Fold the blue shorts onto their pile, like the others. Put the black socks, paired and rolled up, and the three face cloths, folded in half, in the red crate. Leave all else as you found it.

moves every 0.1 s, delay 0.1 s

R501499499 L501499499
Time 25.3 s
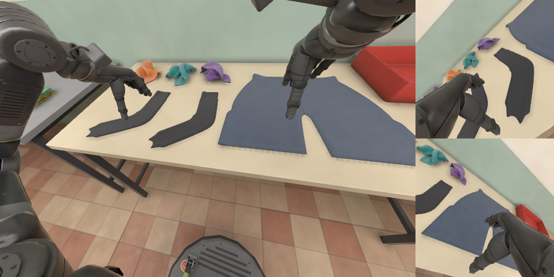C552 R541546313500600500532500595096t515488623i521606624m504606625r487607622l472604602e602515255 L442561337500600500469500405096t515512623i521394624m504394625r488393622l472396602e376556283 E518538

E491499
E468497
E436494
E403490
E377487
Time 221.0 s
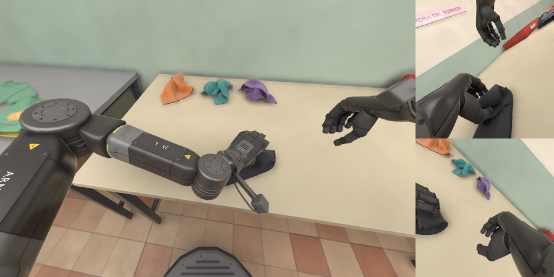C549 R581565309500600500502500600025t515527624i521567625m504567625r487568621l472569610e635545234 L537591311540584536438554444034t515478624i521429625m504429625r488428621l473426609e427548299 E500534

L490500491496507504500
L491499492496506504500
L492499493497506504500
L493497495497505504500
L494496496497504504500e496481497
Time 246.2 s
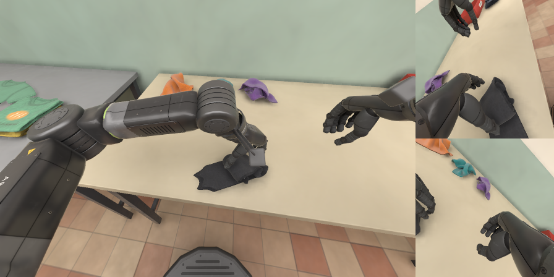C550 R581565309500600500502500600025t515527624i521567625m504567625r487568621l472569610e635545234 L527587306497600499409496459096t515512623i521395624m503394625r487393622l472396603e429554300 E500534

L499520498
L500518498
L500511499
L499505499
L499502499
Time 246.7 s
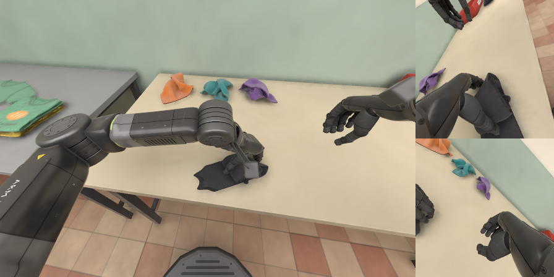C550 R581565309500600500502500600025t515527624i521567625m504567625r487568621l472569610e635545234 L528595305497600499409497459096t515512623i521395624m504394625r487393622l472396603e429559299 E500534

L499503499
Lt501500500m501500501
hold
hold
L499502499t501499500
Lt500489502i500509501m500507501r500505500l500504502
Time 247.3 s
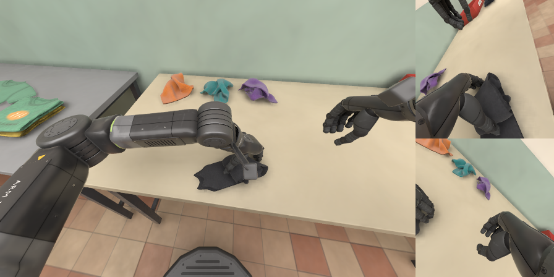C550 R581565309500600500502500600025t515527624i521567625m504567625r487568621l472569610e635545234 L528595306498600500409499459096t515513623i521395624m504394625r487393622l472396603e428559299 E500534

Lt500483502i500514501m500512500r500511500l501508504
L499501498t499483501i500514500m500513500r500512500l501508504
Lt500486501i500511500m500513501r500512500l500506503
Lt500487500i500512500m500512500r500512500l500508503
Lt500485500i500513500m500512500r500512500l500510502
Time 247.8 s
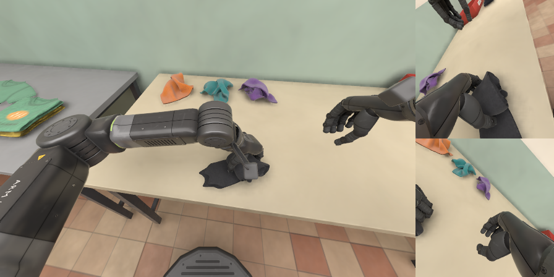C550 R581565309500600500502500600025t515527624i521567625m504567625r487568621l472569610e635545234 L528595305498600499409498459065t514493624i521416626m504410625r487412622l472408608e429559299 E500534

L498501499t500486500i500512500m500512500r500512500l500510502
Lt501488500i500512500m500512500r500512500l500511500
L499501500t501490500i500511500m500512500r500512500l500512500
Lt501491500i500505500m500512500r500511500l500511500
Lt501490500i500504500m500506500r500505500l500505500
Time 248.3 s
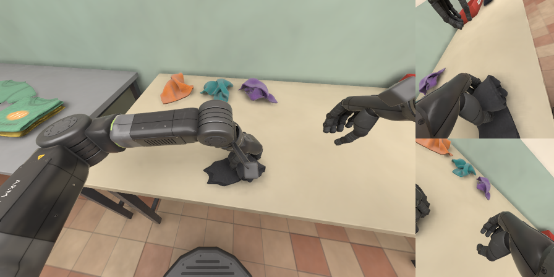C550 R581565309500600500502500600025t515527624i521567625m504567625r487568621l472569610e635545234 L528595306497600499409497459038t514482625i521431626m504427625r487428622l472425609e429559299 E500534

L499500499t501489498i500507498r500506500l500507500
Lt503476493i499516496m500505498r500506500l500508500
Lt504467488i499521494m500509497r500507500l500508500
Lt503474490l500505500
L498500498t502484494i500513496m500505499r500504500l500504500
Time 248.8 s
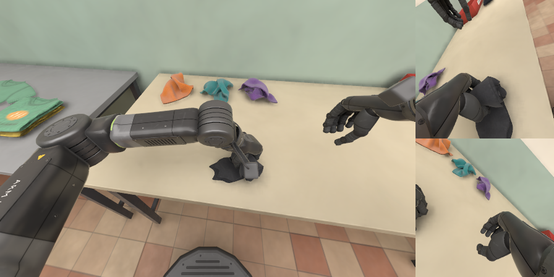C550 R581565309500600500502500600025t515527624i521567625m504567625r487568621l472569610e635545234 L528595305497600499409497459011t515463621i520440624m504436623r487437622l472435609e428559299 E500534

L496500498t502491497i500511497m500502500r500504500l500504500
L496500498t501496499i500509498m500501501r500504500l500504500
L496500498t500499501i500507499r500504499l500504500
L496501497t500500501i500506499m500501501r500504499
L496501497t500501501i500505499l500503500
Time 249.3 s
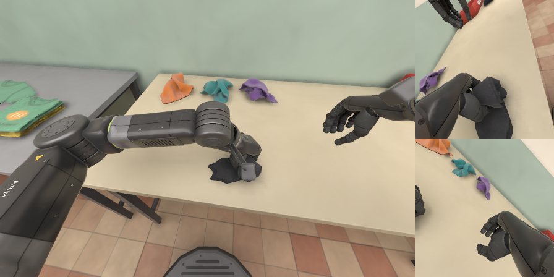C550 R581565309500600500502500600025t515527624i521567625m504567625r487568621l472569610e635545234 L526595305498600499409498459013t515467623i521441625m504437624r487442622l472441609e427559299 E500534

L496502498t500501501r500503500
L496502498t500502501i499504500
L495501498t500502501
L495501498
L495502498i500504499r500502500l500501500
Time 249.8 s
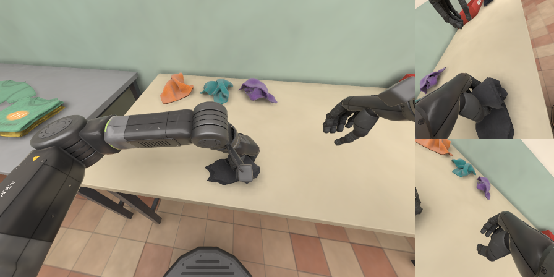C550 R581565309500600500502500600025t515527624i521567625m504567625r487568621l472569610e635545234 L525595304498600499409497459015t515469624i521441626m504437625r487444622l472442609e426559299 E500534

L495502497m500500501
L495501497
L496501497t500501500
L496501498m500501500l500501500
L496501498
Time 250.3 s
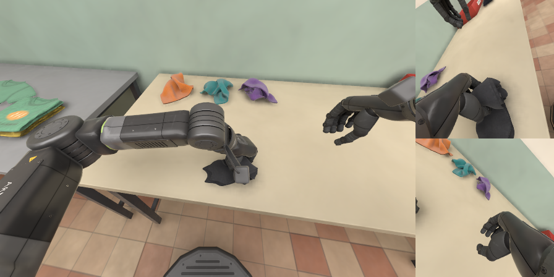C550 R581565309500600500502500600025t515527624i521567625m504567625r487568621l472569610e635545234 L523595303497600499409497459016t515470624i521442626m504437625r487445622l472444609e424559298 E500534

L496501498
L495501498
L495501498
L496501497
L496501497
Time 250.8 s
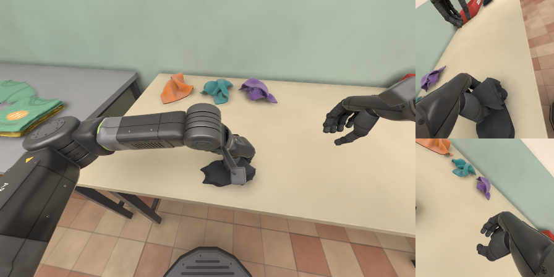C550 R581565309500600500502500600025t515527624i521567625m504567625r487568621l472569610e635545234 L522595303497600499409497459016t515470624i521442626m504438625r487445622l472444609e423559298 E500534

L496501497
L496501498
L496501498
L496501498
L496501498
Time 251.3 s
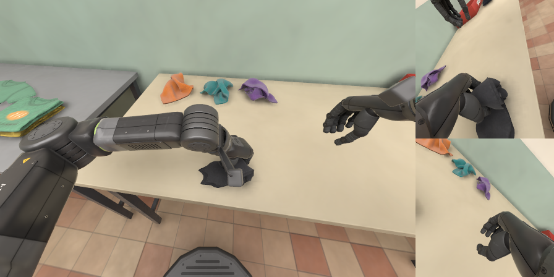C550 R581565309500600500502500600025t515527624i521567625m504567625r487568621l472569610e635545234 L520595302497600499409497459016t515470624i521442626m504438625r487445622l472444609e421559298 E500534

L496501498
L496501498
hold
hold
hold
L498500498501501497500
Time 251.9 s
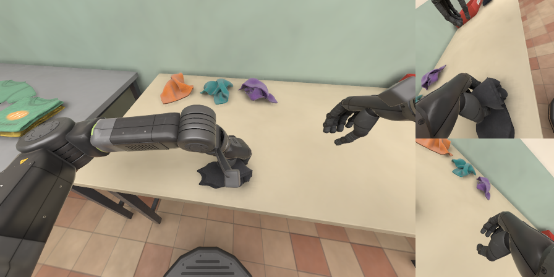C550 R581565309500600500502500600025t515527624i521567625m504567625r487568621l472569610e635545234 L519595302497600499409497459016t515470624i521442626m504438625r487445622l472444609e420559297 E500534

L498499498503501493500
L497498498504500490500
L496497498505500488500
L496497498506500487500
L497497498506500486500
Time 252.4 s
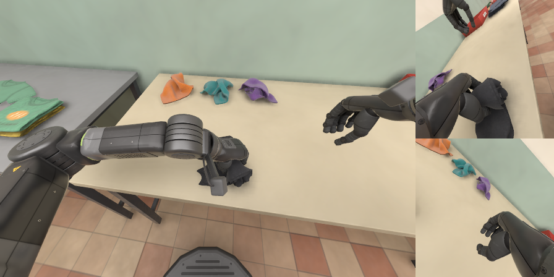C550 R581565309500600500502500600025t515527624i521567625m504567625r487568621l472569610e635545234 L519594302517598508410518460016t515471624i521442626m504438625r487445622l472444609e412565294 E500534

L497496498507500484500
L496496498507500484500
L495496497507500483500
L495496497507500483500
L496497497507500484500
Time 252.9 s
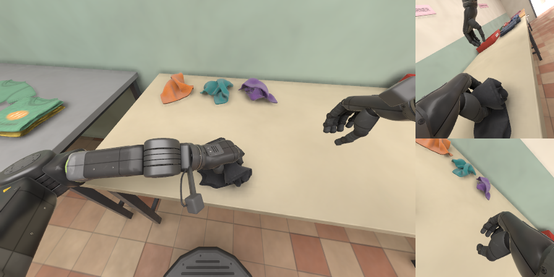C550 R581565309500600500502500600025t515527624i521567625m504567625r487568621l472569610e635545234 L518592301544588519420547464017t515471624i521443626m504438625r487445622l472444609e402578284 E500534

L496497497507500485500
L496498498507500487500
L496498498506500488500
L497498498505500489500
L497499498504500491500
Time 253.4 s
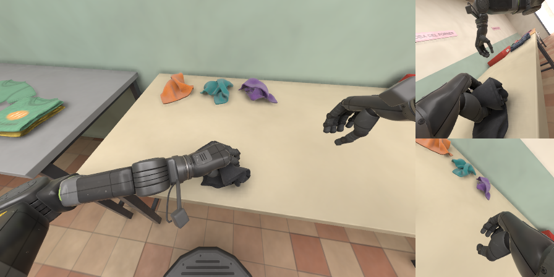C550 R581565309500600500502500600025t515527624i521567625m504567625r487568621l472569610e635545234 L518591301560575526431566469017t515471624i521443626m504438625r487445622l472444609e396590273 E500534

L498499499502500495500
hold
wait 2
L499499499
L498498498t501500500i500499500m500499500r500499500l500498500
L496498498t500504500i500493500m500494500r500491500l500491501
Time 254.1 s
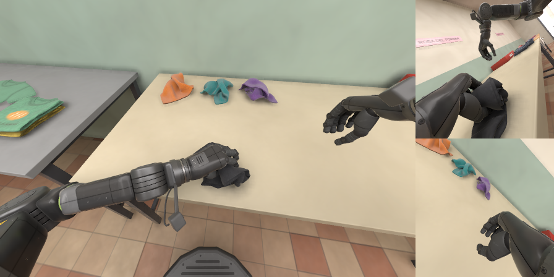C550 R581565309500600500502500600025t515527624i521567625m504567625r487568621l472569610e635545234 L517590301563572528434569471018t515472624i521442626m504437625r487445622l472443609e395592271 E500534

L494497498t500507501i500486500m500490500r500483500l500488501
L493497497t500507501i500486500m500490500r501486500l501487500
L493497497500499501500t500505500r501491499
L493497496r500495499l501492499
L492497496500500501500l500494499e492491497
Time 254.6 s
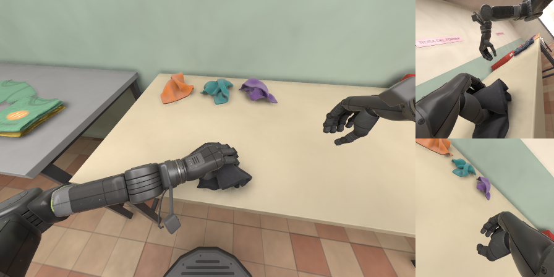C550 R581565309500600500502500600025t515527624i521567625m504567625r487568621l472569610e635545234 L514590300563573528434569470038t515479624i521427626m504427625r488429621l473429610e392590270 E500534

L491498496500500501500e491490497
L491498497500500501500
L491499496499500501500
L492499496
L492499496500500501500
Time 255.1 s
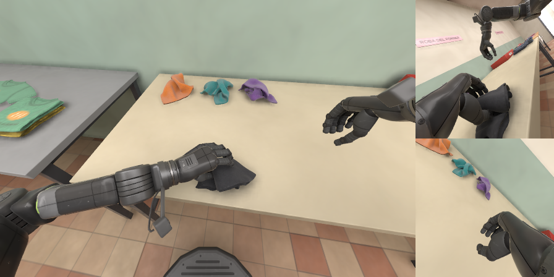C550 R581565309500600500502500600025t515527624i521567625m504567625r487568621l472569610e635545234 L510589298561574528433567469038t515480624i521427626m504426625r487426621l473424609e388586268 E500534

L492498497500500501500
L493498497499500501500
L494499497
L495500497
hold
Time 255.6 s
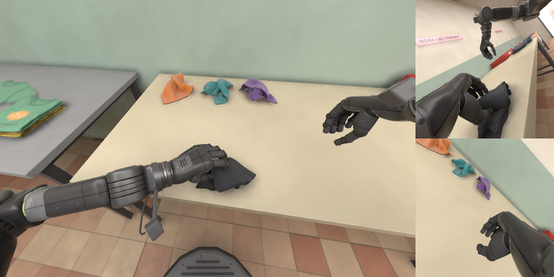C549 R581565309500600500502500600025t515527624i521567625m504567625r487568621l472569610e635545234 L507589297560575527432566469038t515480624i521427626m504426625r487426621l473424609e385584266 E500534

hold
hold
L495494498499500503500t500505500i500495499m500495500r500495500l500495500
L493489497499500505500t500511500i500489499m500490500r500489500l500489500
L497483499497500507500t500516500i500485500m500485500r500485501l501488501
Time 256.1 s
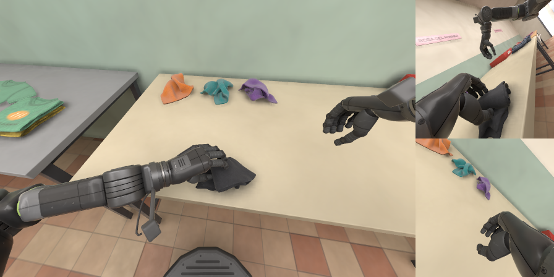C549 R581565309500600500502500600025t515527624i521567625m504567625r487568621l472569610e635545234 L505587297557578526429562468052t515486624i521420625m504420625r487419621l472417609e384580267 E500534

L505481501496499509500r500488500
L512481504495499512500
L516485506494499513500l500497499
L517490506493499514500l499497499
L517494505493498514500
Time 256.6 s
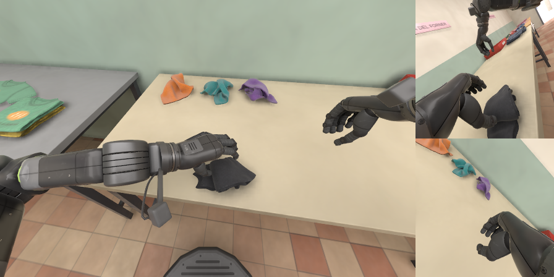C550 R581565309500600500502500600025t515527624i521567625m504567625r487568621l472569610e635545234 L511581299540590519419544462071t514496624i521411626m504411625r487410621l473409609e395567283 E500534

L518495505493498515500
L518496505493498515500
L516497505493498515500
L514499504493498514500e534474516
L511501503493498514500
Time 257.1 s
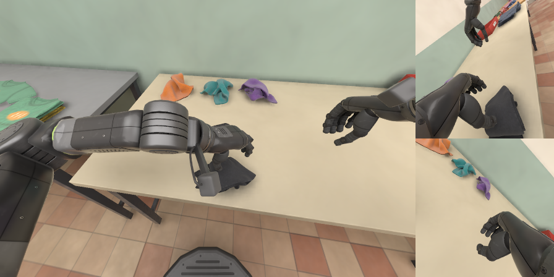C549 R581565309500600500502500600025t515527624i521567625m504567625r487568621l472569610e635546234 L519581301511599506412513454071t514496624i521411626m504411625r487410621l472409608e414554295 E500534

L509504502493498513500
L508507502494499512500
L507509502495499510500
L505508501495499508500
L503506501496499507500
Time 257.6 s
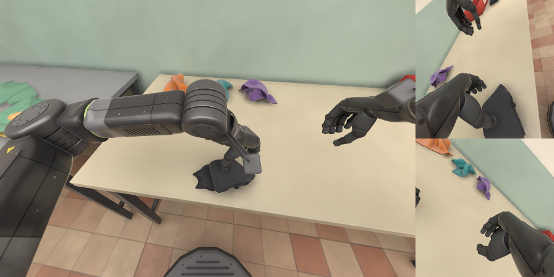C549 R581566309500600500502500600025t515527624i521567625m504567625r487568621l472569610e635545234 L522585302493600496412492452071t514496624i521411626m504411625r487410621l472409608e426549299 E500534

L501503500498499505500
hold
hold
hold
L499502499
L498508499500500499500
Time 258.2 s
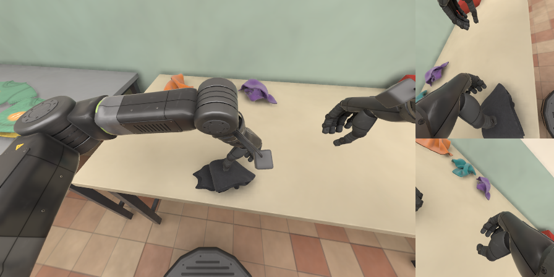C549 R581565309500600500502500600025t515527624i521567625m504567625r487568621l472569610e635545234 L522586302488599494413487452071t514496624i521411626m504411625r487410621l472409608e429548300 E500534

L497512498
L497514498
L498514498
L498514498500500499500
L497511498
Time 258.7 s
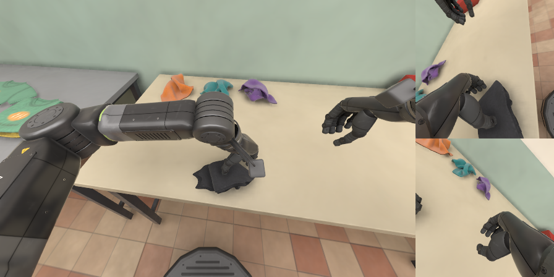C549 R581565309500600500502500600025t515527624i521567625m504567625r487568621l472569610e635545234 L522593302489599494413488452071t514496624i521411626m504411625r487410621l472409608e427553299 E500534

L498503499
L499498499t501499501
L499499499t502499501
L499501499
hold
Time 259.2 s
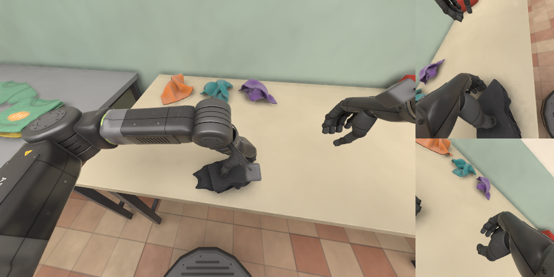C549 R581566309500600500502500600025t515527624i521567625m504567625r487568621l472569610e635545234 L521594302490599494413488452070t514496625i521411626m504411625r487410621l472409608e427554299 E500534

hold
Lt502499500
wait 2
Lt501497500i500503500m500504500r500505500l500507501
Lt500492500i500509500m500510500r500511500l500513501
Lt500489500i500511500m500512500r500512500l500514501
Lt501489500i500511500m500512500r500512500l500511500
Lt501489500i500512500m500512500r500512500l500511500
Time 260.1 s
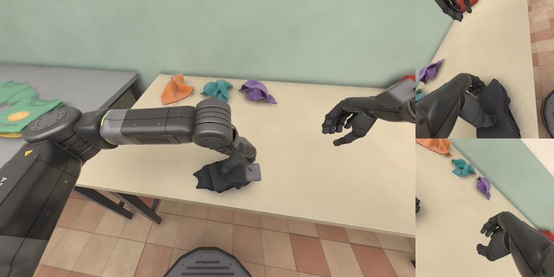C549 R581565309500600500502500600025t515527624i521567625m504567625r487568621l472569610e635545234 L521594302489599494413488452056t514491625i521420626m504421625r487421621l472422610e427554299 E500534

Lt501489500i500513500m500512500r500512500l500511500
Lt501489500i500513500m500512500r500512500l500511500
Lt501489500i500507500m500506500r500505500l500505500
Lt501500500i500507500m500506500r500505500l500504500
Lt501488498i500507498m500503499r500507500l500505500
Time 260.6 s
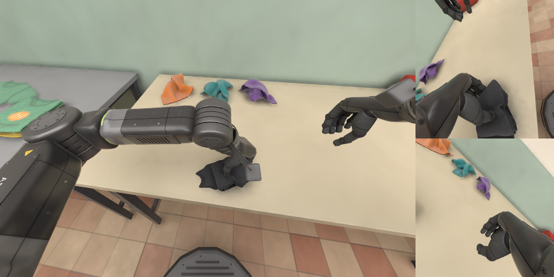C549 R581566309500600500502500600025t515527624i521567625m504567625r487568621l472569610e635545235 L521594302489599494413488452032t514483625i521436626m504436626r487436621l472436610e427554300 E500534

Lt502475494i499514496m500508498r500508500l500506500
Lt504462488i499518493m500510496r500507500l500505500
Lt504467489i499516494m500509497r500505500l500504500
L498500498t503475490i499515494m500508497r500505500l500504500
L496500498i499516494l501504500
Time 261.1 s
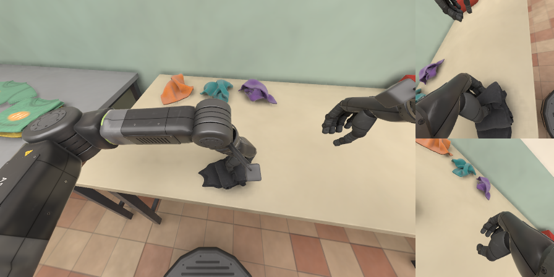C549 R581566309500600500502500600025t515527624i521567625m504567625r487568621l472569610e635545234 L521594302490599494413488452008t515467622i521445624m504444624r487445622l472443610e427554299 E500534

L496500498t503477492m501508498r500505500l501505500
L496501497t502481494i500514496m501507499
L496501497t501486496i499512497m500506499r501505499l500504499
L496500497t501490498i499511498m500505499r501505499l500503499
L496500497t500492499i499509498
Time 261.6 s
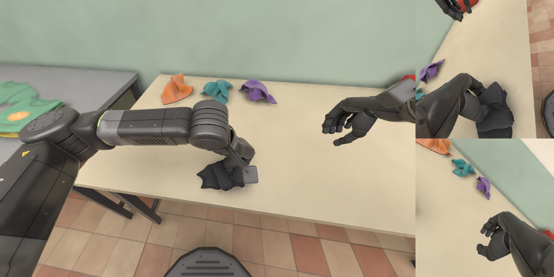C549 R581565309500600500502500600025t515527624i521567625m504567625r487568621l472569610e635545234 L520594301490599494413488452008t516469623i522446626m504447625r487450622l473450609e425554299 E500534

L495501497t500493499i499508498m500504499l500501500
L495501497t500493499
L495501498t500494499i499506498
L496501498t500494499m500503499
L496501498t500494499i500505499
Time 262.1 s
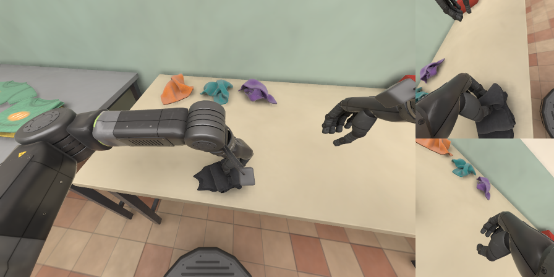C549 R581565309500600500502500600025t515527624i521567625m504567625r487568621l472569610e635545235 L518594300490599494413488452009t515472625i521448626m504448625r487452622l472451609e424554299 E500534

L496501497t500495499m500502500
L495500497
L495500497m500503499
L496501497
L496501497
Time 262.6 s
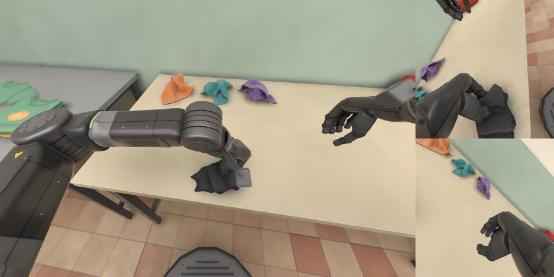C549 R581565309500600500502500600025t515527624i521567625m504567625r487568621l472569610e635545235 L517594299490599494413488452010t515474625i522450626m503449626r487452622l472451609e422554298 E500534

L496500498
L496500498
L496501498
hold
hold
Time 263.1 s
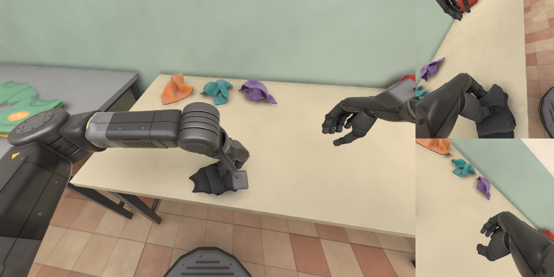C549 R581566309500600500502500600025t515527624i521567625m504567625r487568621l472569610e635545234 L516594299490599494413488452010t515474625i522450626m503449626r487452622l472451609e421554298 E500534

L498500499
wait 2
L501498500501500499500
L503495502t501486497i499506497m501504498
L505492505502501498500t502475493i498512495m501507497
L506491506502502497500t504463486i498518492m501510495
L508492507502502497500t504460484i498519491m501510495
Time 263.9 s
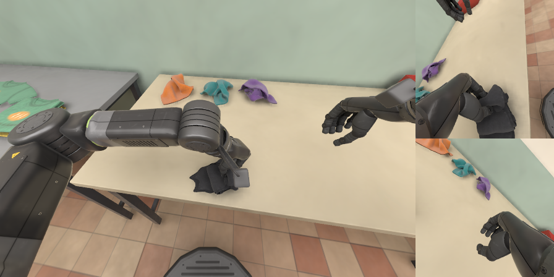C549 R581565309500600500502500600025t515527624i521567625m504567625r487568621l472569610e635545234 L518591301492600496412491453007t515472625i520451625m503450626r487452622l472451609e422554298 E500534

L509493508m501510495
L510494509502501498500t504461483i499521490
L510494510502502497500m502512494
L510495511502502497500t504461483i498522489
L510496511501502497500
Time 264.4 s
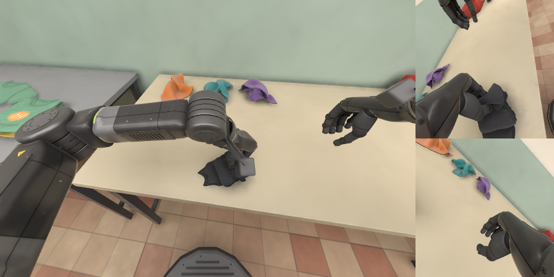C549 R581565309500600500502500600025t515527624i521567625m504567625r487568621l472569610e635545234 L523589306496600499411496455006t516470625i521449626m506450626r487452622l472451609e426553299 E500534

L510497510501501497500
L509497509501501497500
L508498508m498513493
L507499506501501498500
L504499503
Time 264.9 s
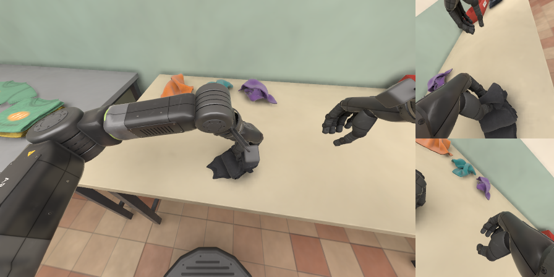C549 R581565309500600500502500600025t515527624i521567625m504567625r487568621l472569610e635545234 L528588310500600500410499457006t517469625i522448626m506450627r488453622l472451609e429555300 E500534

hold
hold
hold
L497495499502500498500
L496492498503501495500
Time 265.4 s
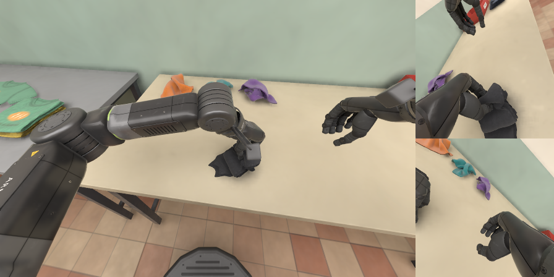C549 R581565309500600500502500600025t515527624i521567625m504567625r487568621l472569610e635545234 L529588311501600501410502457006t516469625i522448626m505449627r488453622l472451609e428555300 E500534

L494489497503502493500
L493488496503502491500
L491488496504502490500
L490490496505502490500
L489491496505502489500
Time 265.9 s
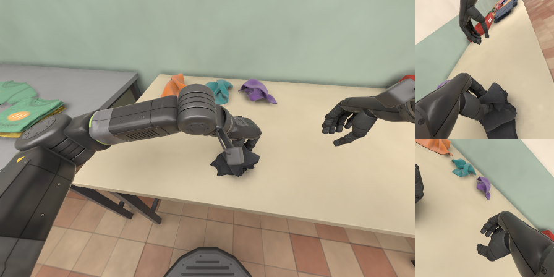C549 R581565309500600500502500600025t515527624i521567625m504567625r487568621l472569610e635545234 L526582310517598508410519461006t517469625i522447626m505449627r488453622l472451609e419558297 E500534

L489492495505502489500
L489494495504502489500
L489495495504502490500
L490496496503501492500
L491497496503501494500
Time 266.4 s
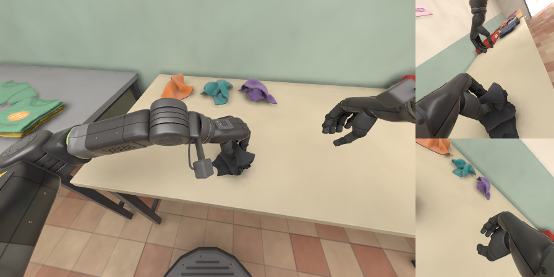C549 R581565309500600500502500600025t515527624i521567625m504567625r487568621l472569610e635545234 L522579309534593514414537466006t517468625i522447626m505449627r488453622l472451609e408565292 E500534

L495498497502501496500
hold
hold
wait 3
L501500501501500497500e499502500
L504500503502500494500e499508498
